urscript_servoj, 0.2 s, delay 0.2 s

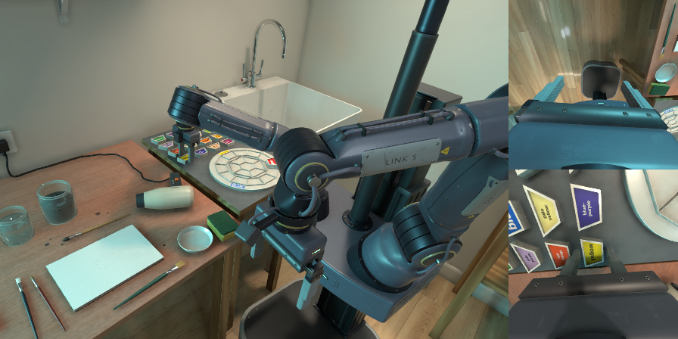R joints 26 61 -87 89 69 69 56, 204 -642 23, 0 0 -100, -16 99 0, 50. L joints -26 18 -3 92 -18 78 27, 427 126 279, 0 0 -100, 0 -100 0, 110. Torso joints 457. Base. Camera 715 363 720, -55 -63 -55, -79 60 10
servoj([0.4488, 1.0603, -1.5106, 1.5615, 1.2105, 1.2094, 0.9706]) # right
rq_move(140) # right
servoj([-0.4513, 0.3168, -0.0589, 1.6083, -0.3102, 1.3654, 0.4798]) # left
rq_move(0) # left
set_torso([0.457])
set_base([0.000, 0.000, 0.0000])

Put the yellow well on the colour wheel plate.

servoj([0.4538, 1.0663, -1.5020, 1.5618, 1.2160, 1.1979, 0.9655]) # right
rq_move(179) # right
set_base([0.000, 0.000, 0.0001])
